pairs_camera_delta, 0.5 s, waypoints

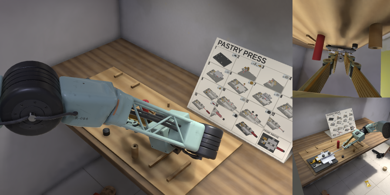R -57 75 1167, -64 -13 75, -72 42 -55, 24. Base. Camera 844, 0 -80 -60

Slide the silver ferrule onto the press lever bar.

position x=-1 y=+16 z=+13 rotation rx=+0.3 ry=+0.1 rz=+0.5 grip=-9 | base forward=+0 left=+0 turn_left=+0.0
